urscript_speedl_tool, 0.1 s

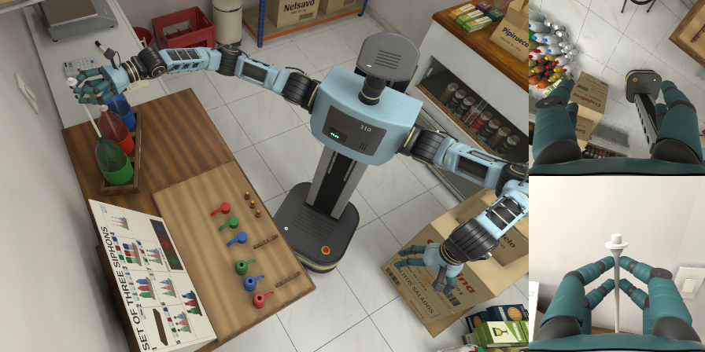R -460 713 707, -78 0 -63, -63 0 78, 3, tips 19 -9 131, 19 9 131, -19 9 131, -19 -9 131. L 478 875 282, 0 100 0, -87 0 50, 112, tips 19 66 131, 19 -66 131, -19 -66 131, -19 66 131. Base. Camera 1165, 5 84 54, 100 -7 0

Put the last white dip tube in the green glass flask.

speedl(in_tool([-0.044, -0.001, -0.002, 0.00, 0.00, 0.00]), a=5) # right
rq_move(255) # right
set_thumb([0.000, 0.000, 0.000]) # right
set_index([0.000, 0.000, 0.000]) # right
set_middle([0.000, 0.000, 0.000]) # right
set_ring([0.000, 0.000, 0.000]) # right
speedl(in_tool([0.000, 0.000, 0.000, 0.00, 0.00, 0.00]), a=5) # left
rq_move(0) # left
set_thumb([0.000, 0.000, 0.000]) # left
set_index([0.000, 0.000, 0.000]) # left
set_middle([0.000, 0.000, 0.000]) # left
set_ring([0.000, 0.000, 0.000]) # left
set_base([0.000, 0.000, 0.00])
